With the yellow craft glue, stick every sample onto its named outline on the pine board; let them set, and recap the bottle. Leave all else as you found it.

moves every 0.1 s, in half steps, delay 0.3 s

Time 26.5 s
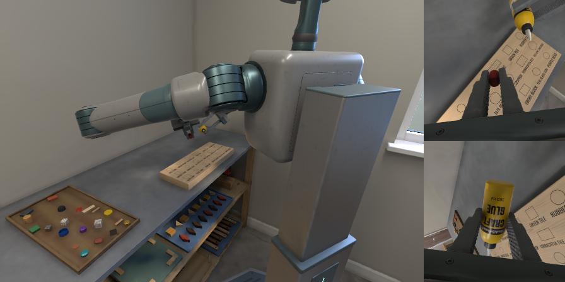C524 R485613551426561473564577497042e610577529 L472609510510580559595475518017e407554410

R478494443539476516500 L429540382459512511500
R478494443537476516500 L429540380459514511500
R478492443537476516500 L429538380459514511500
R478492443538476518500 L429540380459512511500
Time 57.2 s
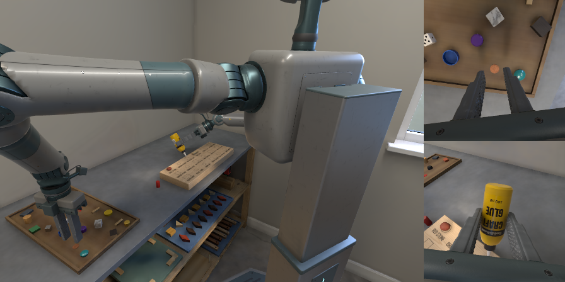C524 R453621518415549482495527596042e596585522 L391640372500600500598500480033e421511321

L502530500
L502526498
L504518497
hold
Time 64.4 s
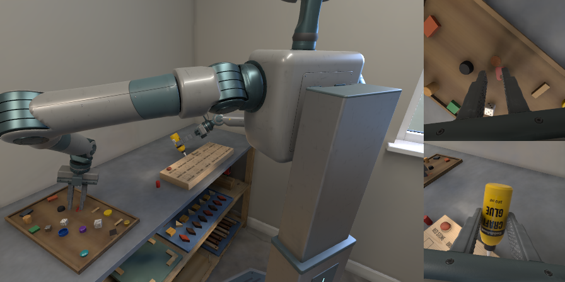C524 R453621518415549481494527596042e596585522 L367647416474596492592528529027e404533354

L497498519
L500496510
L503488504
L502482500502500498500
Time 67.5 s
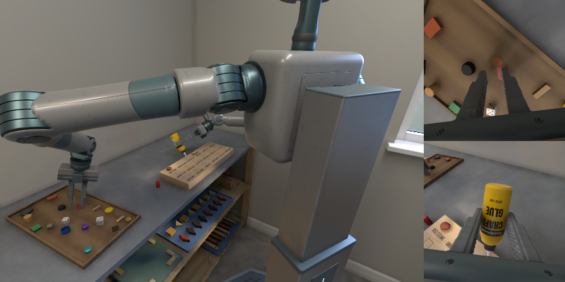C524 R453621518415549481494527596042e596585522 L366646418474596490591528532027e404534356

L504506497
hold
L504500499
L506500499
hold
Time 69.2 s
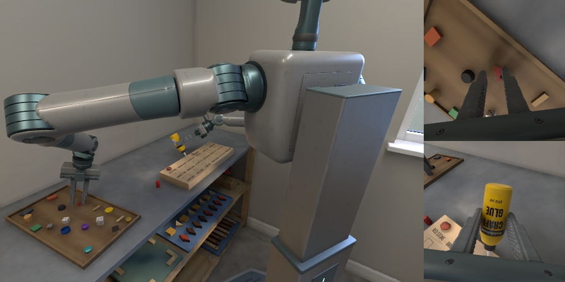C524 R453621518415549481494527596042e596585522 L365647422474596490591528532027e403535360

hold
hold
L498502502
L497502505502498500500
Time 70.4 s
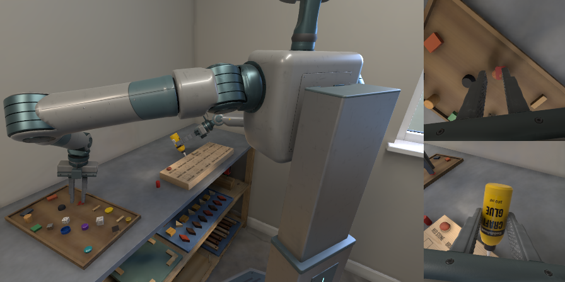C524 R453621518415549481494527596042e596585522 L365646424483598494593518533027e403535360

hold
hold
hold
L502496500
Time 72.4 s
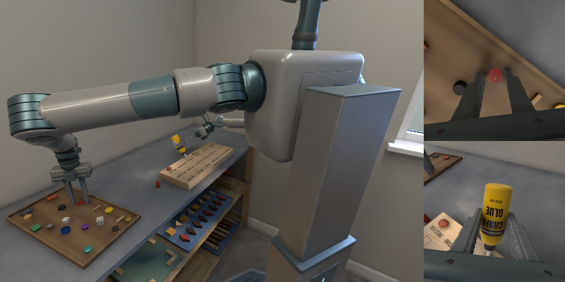C524 R454624518415549482495527596042e597586521 L366649425500600500595500532035e402536362

L502500498500500500488
hold
hold
hold
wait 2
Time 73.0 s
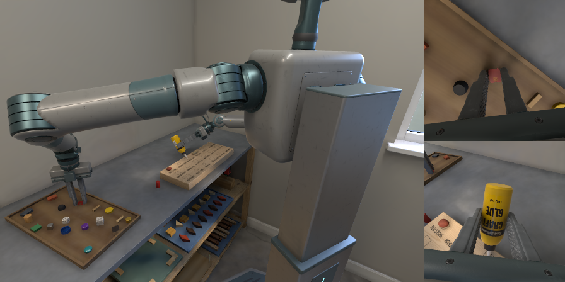C524 R454624518415549482495527596042e597586521 L366649425500600500595500532023e402536362

L502500498500500500496
hold
L504500497500500500497
hold
R500486500
R494464501 L502500498500500500508
R492440513 L502484498
R495424531 L502456498
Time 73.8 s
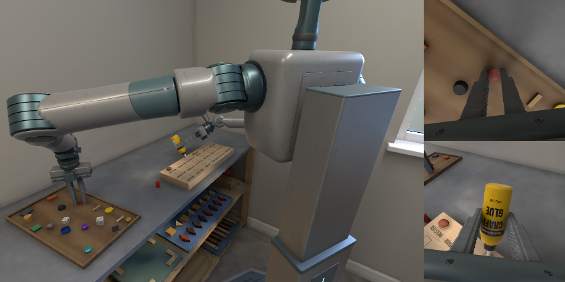C524 R454624518415549482495527596042e597586521 L366649425500600500595500532020e402536362

R510432557 L509424507500498500500
R530454580 L523398518
R545476598 L547404537500492500500
R552490605 L573428561500486500500
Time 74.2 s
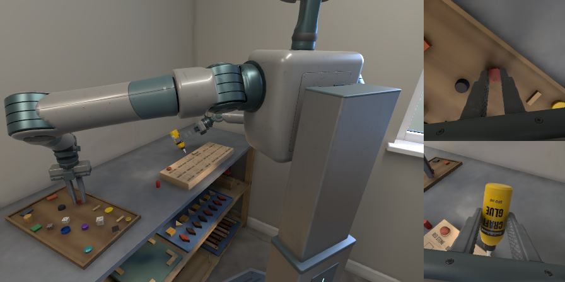C524 R453616521415549482495527596042e596583523 L366646425500600500595500532020e403535361

R552494603 L592462578500482500500
R546498592 L600486591500480500500
R537498577 L605496594500480498500
R530498558 L605500594500480498500e488520573
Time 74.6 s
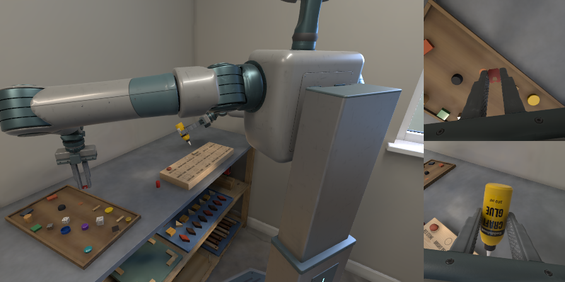C524 R460612537415549482495527596042e599578527 L374632432500600500593500537020e403531358

R522498537 L607500593500480500500e489520579
L607500593500480500500e492524585
L609500593500480500500e495528588
L609500593502480500500e498528596
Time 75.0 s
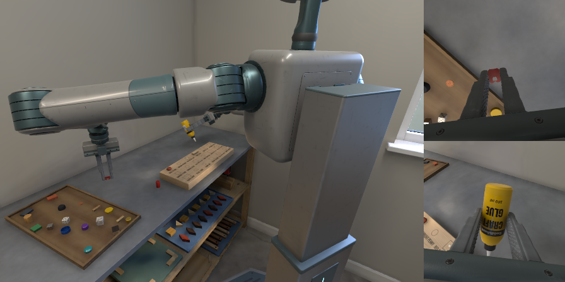C524 R465612549415549482495527596042e602577528 L391631447500600500588500548020e401533366

L607502595502480500500e501528601
L607500593502480500500e506528607
L607500595500480498500e511530612
L607500593500480500500e515528613
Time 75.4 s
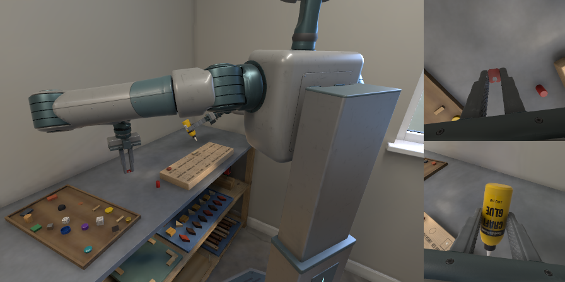C524 R466612551415549482495527596042e602576528 L408632462500600500582500557020e400537380

L607502593500480500500
L609502593502480500500
L607500593502480500500
L607500595502480500500
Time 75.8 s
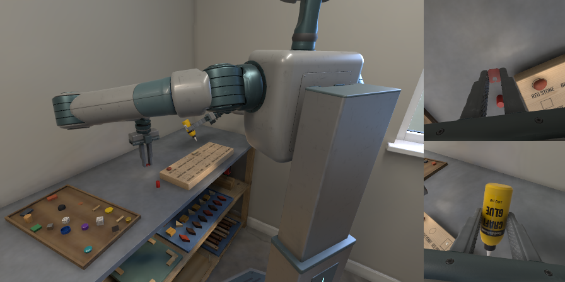C524 R466612551415549482495527596042e602576528 L425632478500600500575500567020e402541397

L607500593500480500500e547524620
L609500593500480500500e555522625
L604500590500480500500e558520616
L597500585502482500500e561522607
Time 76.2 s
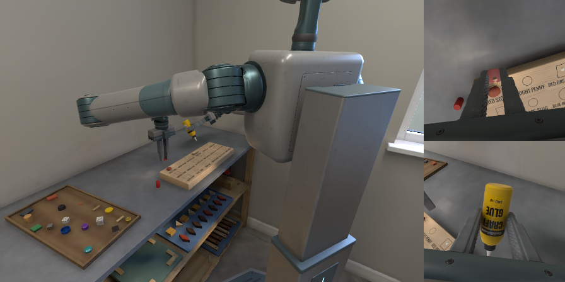C524 R466612551415549482495527596042e602576528 L443633494500600500567500575020e407547415

L583500571502484500500e556518590
L564500554502488500500
L542498535502492500500
R502496498 L523498518
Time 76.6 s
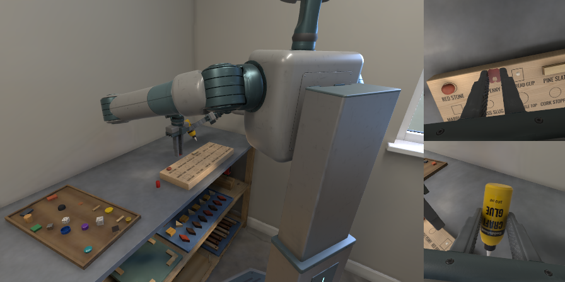C524 R466612551415549482495527596042e602576528 L459633508500600500558500582020e416550434

hold
hold
hold
L507516495
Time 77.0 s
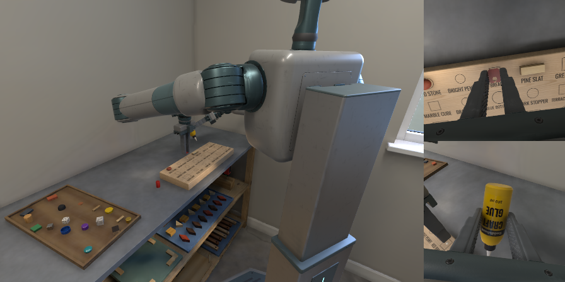C524 R466612551415549482495527596042e602576528 L466633514500600500554500584020e421551443

L512532490498500502500
L512538490
L511532492
L505524495
L504520497
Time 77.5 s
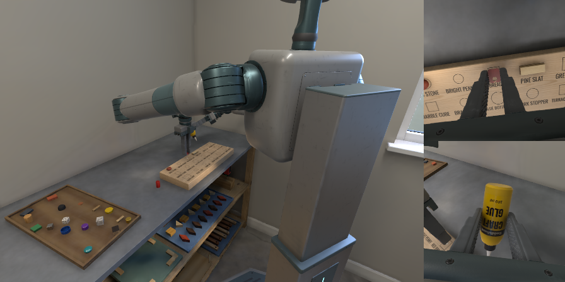C524 R466612551415549482495527596042e602576528 L467636514500600500554500584020e422553443

L502512498
hold
hold
hold
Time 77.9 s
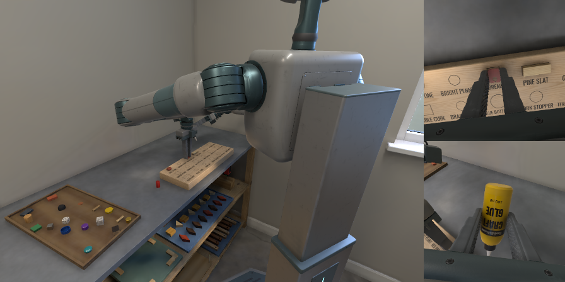C524 R466612551415549482495527596042e602576528 L468641513499600500554501584020e423556443

hold
L502500498500500500510
L502500498500500500509
hold
hold
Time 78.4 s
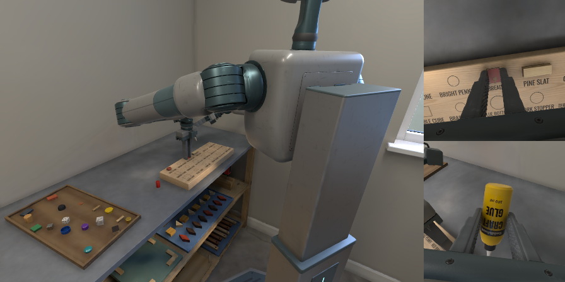C524 R466612551415549482495527596042e602576528 L468641513500600500554500584020e424556443

L502486498
L502458498
L490432488500502500500
L466420467500508500500e465454471
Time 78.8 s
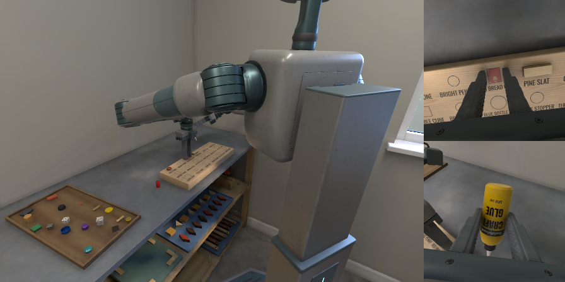C524 R466612551415549482495527596042e602576528 L468641513500600500554500584029e423556443

L440434443500514500500e450454444
L418460423500520500500e442462419
L404484411500522500500
L399496406498524500500
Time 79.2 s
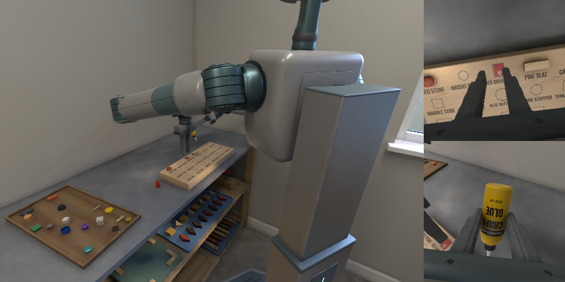C524 R466612551415549482495527596042e602576528 L465632511500600500556500583029e421552441

L397500404498526500500
L399502404498526500500
L399502404500526500500e463474387
L399502404500524500500
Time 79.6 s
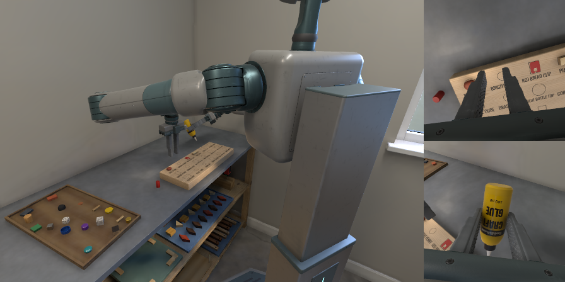C524 R466612551415549482495527596042e602576528 L449629497500600500566500575029e410546425

L397500404500524500500
L397502404498524500500
R496498487 L397500404498524500500
R486498464 L397500406500526500500
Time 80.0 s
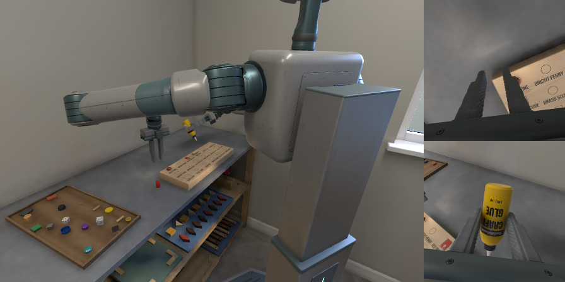C524 R466612551415549482495527596042e602576528 L432629482500600500576500565029e403542406

R471498436 L397500406500526500500
R457498414 L399502404500526500500
R448498397 L399502404500524502500
R443498390 L397500404500524502500e505476422
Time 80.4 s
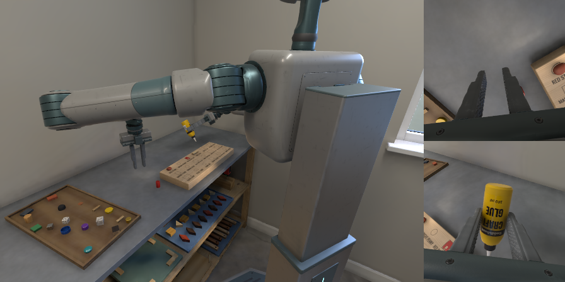C524 R465612548415549482495527596042e602577528 L414630466500600500585500553029e401539387

R442498386 L397500404500524502500e506474430
R442498384498498500500 L397500404500526500500
R444498384 L399506406498526500500
R444498384 L399514406498526500500
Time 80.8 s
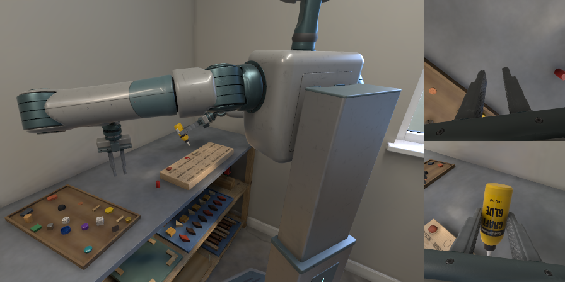C524 R455612532415549482495527596042e598578527 L397631451500600500591500541029e401535372

R451508393 L406526410500524502500
R467526412 L413536419500522502500
R487542437 L430540433500520502500
R502546463 L449536452500516502500
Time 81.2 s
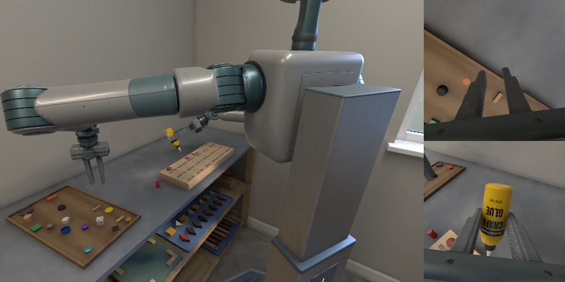C524 R445613513415549481495528596042e589580523 L380632436501600500596499527029e402532361

R509536482 L468524469
hold
L495504493
hold
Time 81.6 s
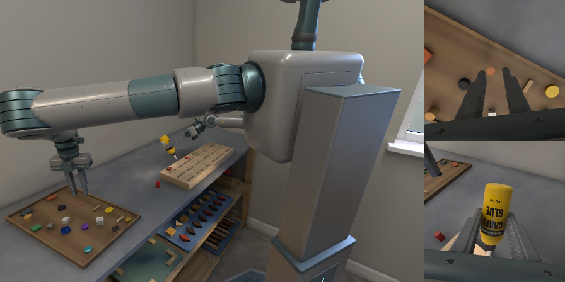C524 R442619503415549481495528596042e585586518 L368639425501600500599499516029e403532358

L502498498
hold
hold
hold
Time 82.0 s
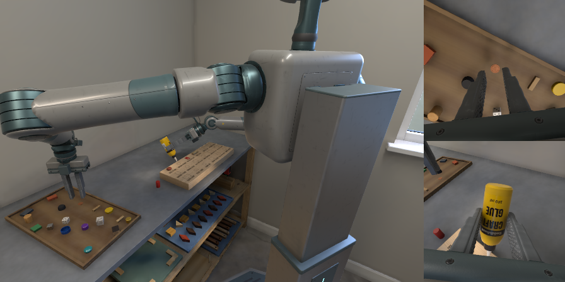C524 R443621503415549481495528596042e586588517 L366640424500600500599500515029e403532358

L504496499
L504496501
L504496501500502500500
hold
L504496499
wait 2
R506500499 L504512499500498500495
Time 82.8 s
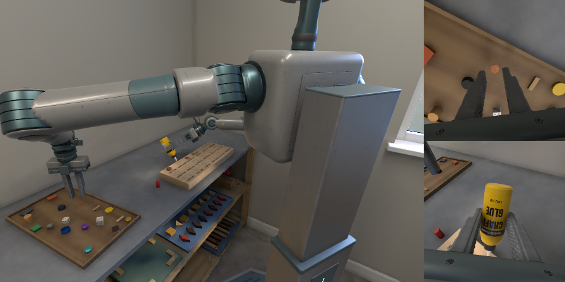C524 R443621503415549481495528596042e586588517 L366640424500600500599500515029e403532358

R510504496 L504526499
R511508496502500500500 L506536499
R511510496 L504534499
R511510496 L504530499
R511508496 L502526500500500502500
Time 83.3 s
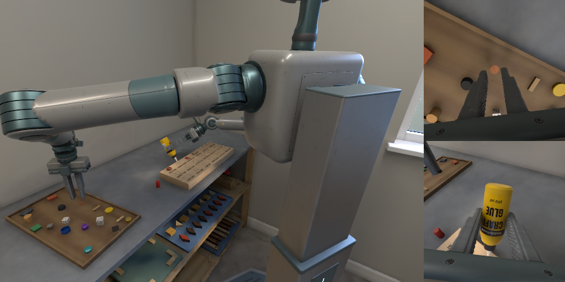C524 R443622503415549481495528596042e586588517 L367642424500600500599500515024e403533358

R510504496
hold
L502500500
hold
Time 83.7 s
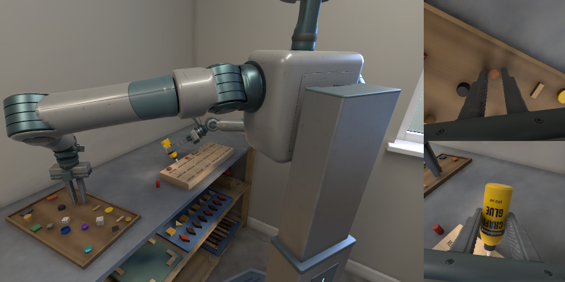C524 R444624502415550481495527596042e587589516 L367648424500600500599500515024e403535361

hold
hold
L504500499500500500492
hold
hold
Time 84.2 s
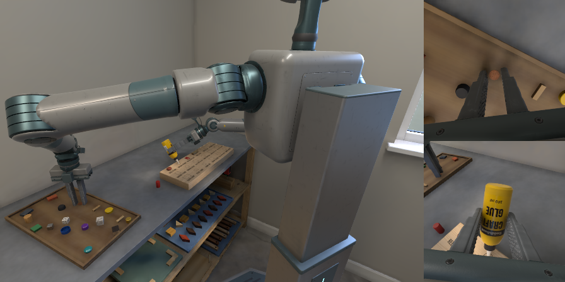C524 R445624502415550481495527596042e588589516 L367649424500600500599500515024e403536361

L504500499500500500497
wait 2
R502494500
R496474501
R493450507e486476514 L502494500
R496428525e491460528 L502472500
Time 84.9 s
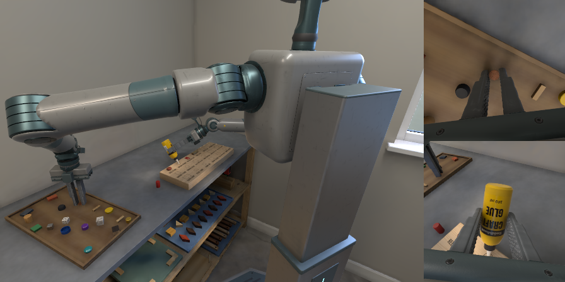C524 R445624502415550481495527596042e588589516 L367649424500600500599500515018e403536361

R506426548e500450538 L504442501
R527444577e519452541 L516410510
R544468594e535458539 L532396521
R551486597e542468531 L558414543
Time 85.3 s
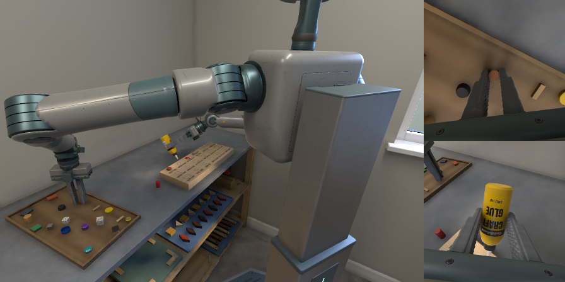C524 R444617504415550482495527596042e587586518 L367647424500600500599500515018e403536361

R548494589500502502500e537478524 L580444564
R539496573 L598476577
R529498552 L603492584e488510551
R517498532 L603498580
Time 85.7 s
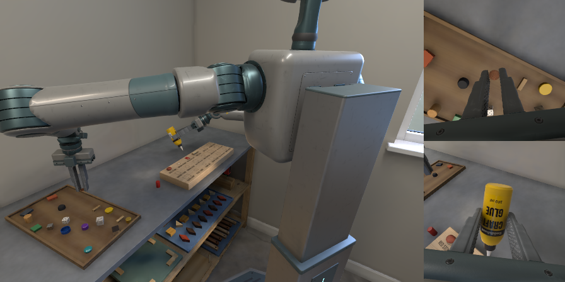C524 R450612519415550481495527596042e592579524 L372633429500600500599500515018e403531356

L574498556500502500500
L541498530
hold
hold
